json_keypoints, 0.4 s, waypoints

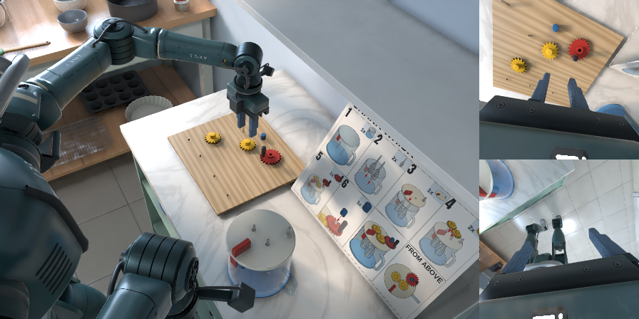R 292 -197 1142, 0 0 -100, 0 -100 0, 110. L 539 360 983, 0 -1 -100, 40 -92 1, 36. Base. Camera 315 -424 1746, 17 65 -74, 97 -25 0
{"right": {"points": [291.8, -196.9, 1262.2, 292.0, -131.6, 1142.4, 292.0, -261.6, 1142.1]}, "left": {"points": [538.8, 360.9, 1103.1, 550.1, 334.0, 983.4, 527.6, 385.1, 982.9]}, "base": [0.0, 0.0, 0.000]}

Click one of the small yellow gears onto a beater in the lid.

{"right": {"points": [291.9, -196.9, 1262.2, 292.1, -131.7, 1142.3, 292.0, -261.7, 1142.0]}, "left": {"points": [553.4, 402.2, 1057.1, 564.9, 375.7, 937.4, 542.3, 426.7, 936.9]}, "base": [-0.2, -0.1, 0.000]}
